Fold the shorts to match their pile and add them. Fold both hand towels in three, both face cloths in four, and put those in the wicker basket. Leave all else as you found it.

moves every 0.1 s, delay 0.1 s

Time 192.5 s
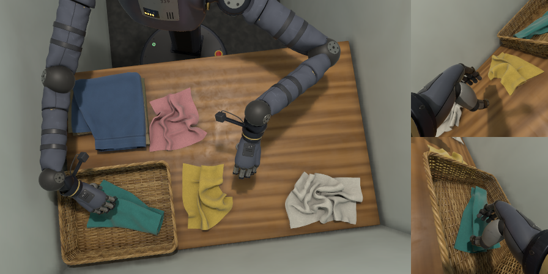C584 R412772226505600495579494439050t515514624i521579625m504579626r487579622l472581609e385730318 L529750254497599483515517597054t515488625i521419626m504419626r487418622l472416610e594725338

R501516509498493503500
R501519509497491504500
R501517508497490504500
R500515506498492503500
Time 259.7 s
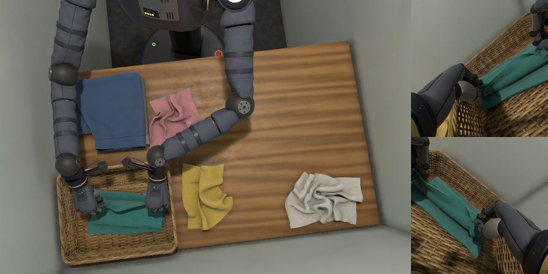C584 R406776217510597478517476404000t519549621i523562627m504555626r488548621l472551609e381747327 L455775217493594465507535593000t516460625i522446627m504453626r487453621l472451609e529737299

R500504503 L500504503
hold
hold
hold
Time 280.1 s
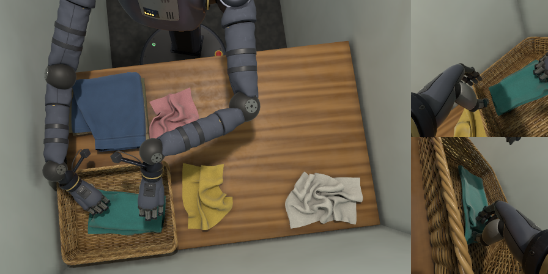C584 R403783219500595468579481442030t515524624i521569626m504570625r488570621l472572609e381742325 L455745221491595469506531595050t514486624i521421625m504421625r487420622l472419609e531725296

R501501500t501515497i500491498m500496499r500493500l500493500
R501501500499500500500t503530489i499483494m500492497
R501500499t505542479i499476490m500488495r500494500l500494500
R501500499500499499500t504531483i499481492m500489496r500496500l500496500
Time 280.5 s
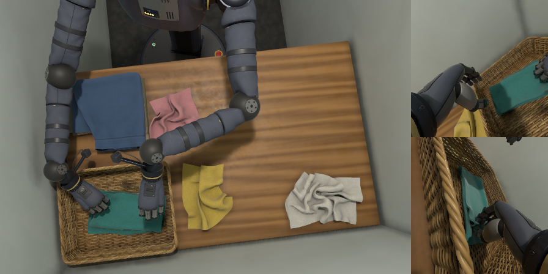C584 R404784219500595468579480442004t516542620i521559623m504564623r488563621l472566609e381742325 L455745221491595469506531595050t514486624i521421625m504421625r487420622l472419609e531725296

R501500499500499499500i499482493r500497500l500497500
R501500499499500499500t504526485i499481493m501492498r500497500l500497500
Rt504527485i500479492m501492498r500497500l500497500
R501500500t505528484i500478491m501490497r500497500l500497500
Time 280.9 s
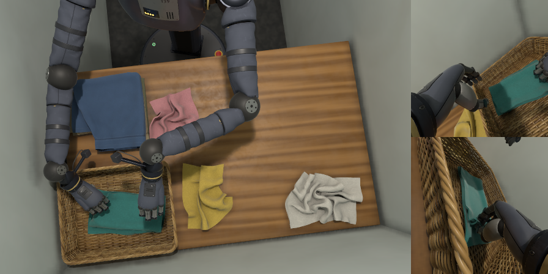C584 R404783219502594467579479443001t516544620i520559624m504561623r488559622l472561609e382742324 L455745221491595469506531595050t514486624i521421625m504421625r487420622l472419609e531725296

R502500500t504529483r500497500l500497500
R502501499t502530482i492480491m500487495r500497500l500497500
Ri492480491r500497500
Rl500498500
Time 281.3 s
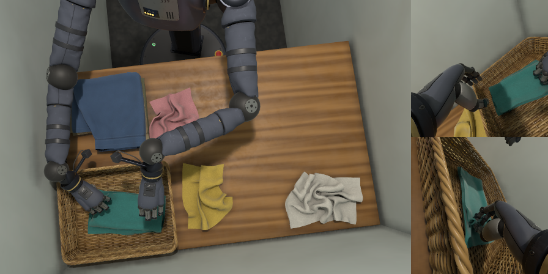C584 R405783218502594467579479443000t519544620i529557624m505561625r488556622l472558609e382742324 L455745221491595469506531595050t514486624i521421625m504421625r487420622l472419609e531725296

Rt502531482i492479491m500487495r500498500
Ri496476490l501498500
Rt505531481i498475489
Rt506532480i500474488m501487494r500499500l500498500
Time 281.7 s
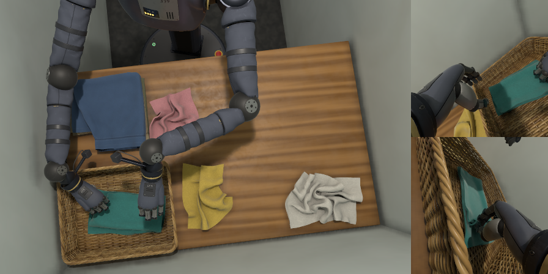C584 R405783218502594467579479443000t515544621i519558625m504559625r488553622l472556609e382742324 L455745221491595469506531595050t514486624i521421625m504421625r487420622l472419609e531725296

Rt506533480r500498500
hold
Rl500499500
Ri498474488
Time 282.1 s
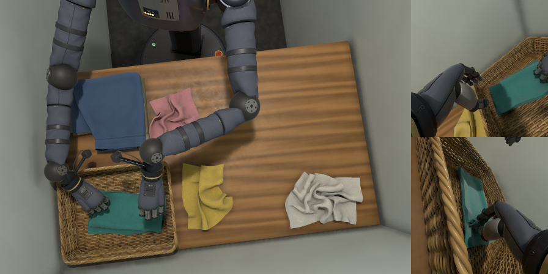C584 R405783218502594467579479443000t516544621i521558626m504559625r487552622l472554609e382742324 L455745221491595469506531595050t514486624i521421625m504421625r487420622l472419609e531725296

hold
hold
R499498500m501486494
R497495500i498473487
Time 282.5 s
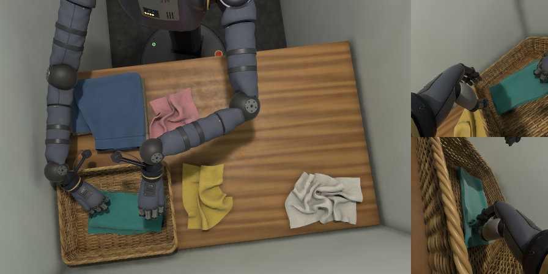C584 R405783218502594467579479443000t516544621i522558626m504559625r488552622l472553609e382742324 L455745221491595469506531595050t514486624i521421625m504421625r487420622l472419609e531725296

R496491500
R495488499t505534479
R496486499
R498486499
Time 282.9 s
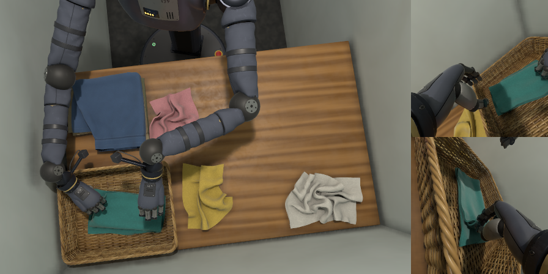C584 R403779218502594467579479443000t516544621i520558626m504559625r488552622l472553609e381741324 L455745221491595469506531595050t514486624i521421625m504421625r487420622l472419609e531725296

R500486498
R501487497i499473487r500499500l500499500
R501489497
R501492498
